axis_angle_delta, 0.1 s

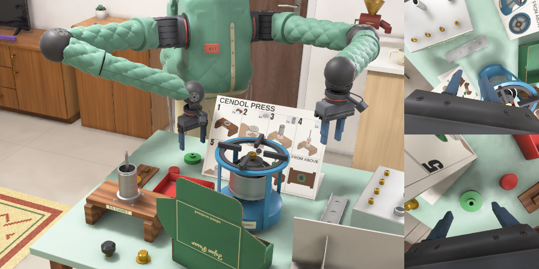R 504 -226 77, 0 0 -100, 37 -93 0, 89. L 984 67 301, 0 0 -100, 19 -98 0, 42. Base. Camera 2159 -684 992, -85 26 -45, 28 96 1

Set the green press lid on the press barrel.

right position: 0.0 0.0 -0.7; rotation: 0.36 -0.90 -0.26 0.1
left position: 0.0 0.0 0.0
base: 0.0 0.0 0.0
